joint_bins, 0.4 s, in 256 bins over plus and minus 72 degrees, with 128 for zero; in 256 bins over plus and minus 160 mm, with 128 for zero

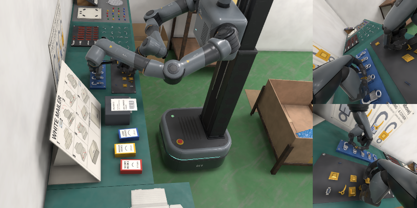R joints 58 19 -72 103 25 -111 113, 514 58 25, 1 0 -100, 87 -50 1, 5, tips 17 31 108, 25 61 109, 6 44 75, -13 41 67. L joints 61 32 -43 64 90 -76 -54, 669 86 30, -1 2 -100, -8 100 2, 0, tips 17 -34 107, 25 -57 109, 6 -45 63, -14 -43 56. Torso joints 547. Camera 687 1324 1040, -20 -69 -69, -98 17 11

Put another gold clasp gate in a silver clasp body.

127 126 127 127 128 128 130 15 128 128 128 128 128 128 128 128 128 128 128 128 129 126 128 125 127 129 126 1 128 128 128 128 128 128 128 128 128 128 128 128 128
